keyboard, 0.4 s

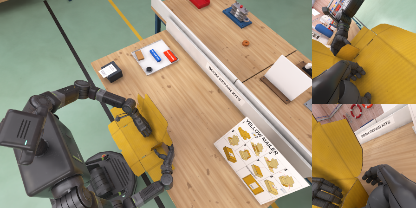R 48 1209 336, -56 37 74, 80 -1 60, 69, tips 15 3 124, 21 88 126, 4 87 126, -12 89 122, -28 90 109. L -71 1244 454, 16 99 5, -54 4 84, 48, tips 14 -28 122, 22 -91 125, 4 -91 125, -12 -91 122, -27 -91 109. Base. Camera 2060, 1 89 46, 100 -1 0

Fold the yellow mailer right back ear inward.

R> w1 x1 L> w1 z48 thumb 2 15 -5 index -2 3 1
